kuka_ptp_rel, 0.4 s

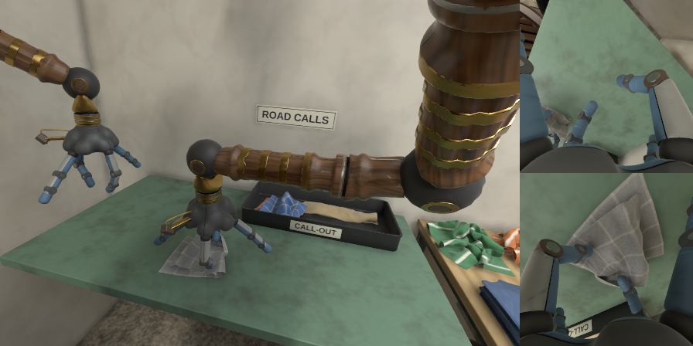R joints 31 49 -111 110 33 -85 75, 487 52 33, 20 5 -98, 95 22 20, 68, tips 0 -44 178, 145 0 158, 0 44 179, -146 0 157. L joints 73 91 -123 117 75 -61 -49, 517 428 148, 0 0 -100, 11 99 0, 55, tips 0 37 179, 146 0 157, 0 -37 179, -146 0 157. Torso joints 479. Base. Camera -42 -196 485, 90 22 -36, 26 -96 6

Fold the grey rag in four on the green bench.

R: PTP_REL {A1 -1.53, A2 -0.20, A3 3.34, A4 -3.25, A5 5.32, A6 -1.13, A7 -1.95}
R: GRIP(72.0)
L: GRIP(54.7)
